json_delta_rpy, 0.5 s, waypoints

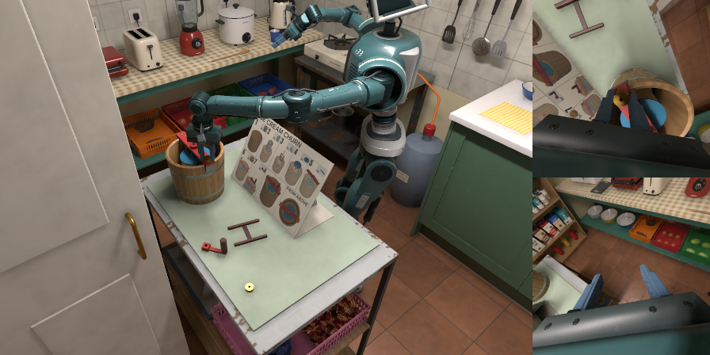R 485 -273 1202, 77 0 -64, 0 -100 -1, 65. L 591 438 1051, 0 -1 -100, 100 5 0, 26. Base. Camera 170 1417 1835, 16 -75 -64, -98 -21 0

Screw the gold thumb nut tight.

{"right": {"position": {"x": 0.1, "y": 0.5, "z": 0.2}, "rotation": {"roll": 0.2, "pitch": 0.0, "yaw": 0.1}}, "left": {"position": {"x": -0.1, "y": 0.6, "z": 0.0}, "rotation": {"roll": 0.6, "pitch": -0.5, "yaw": -63.0}, "grip": 0.00}}
